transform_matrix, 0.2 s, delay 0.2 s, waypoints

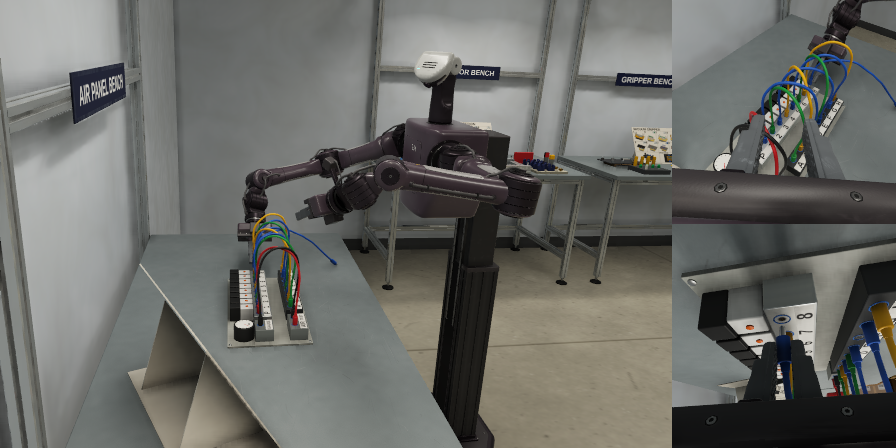R 605 -72 82, 5 67 -74, -100 8 1, 12. L 497 308 347, 44 -76 -48, -86 -50 0, 33. Base. Camera 696 1634 742, -19 -94 -30, -98 19 5
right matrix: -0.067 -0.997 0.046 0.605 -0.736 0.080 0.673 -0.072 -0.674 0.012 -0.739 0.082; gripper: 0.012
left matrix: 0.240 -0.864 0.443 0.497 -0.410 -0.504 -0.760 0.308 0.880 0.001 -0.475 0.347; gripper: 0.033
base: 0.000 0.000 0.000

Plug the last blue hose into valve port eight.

right matrix: -0.064 -0.997 0.038 0.605 -0.731 0.073 0.679 -0.072 -0.680 0.015 -0.733 0.072; gripper: 0.000
left matrix: 0.244 -0.863 0.442 0.497 -0.408 -0.505 -0.761 0.309 0.880 0.005 -0.475 0.347
base: 0.000 0.001 0.000
